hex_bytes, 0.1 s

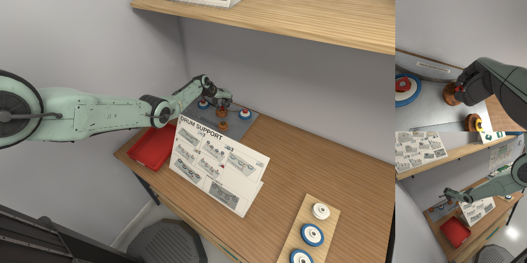R 58 775 839, 0 100 0, 89 0 45, 14, tips 20 40 148, 31 72 150, 8 74 150, -13 52 68. Base. Camera 855, -8 76 65, 99 10 0

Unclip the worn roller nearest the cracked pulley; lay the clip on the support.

8057F97B3800800800FEF7FE7F0801800800800800800800800800800800800800
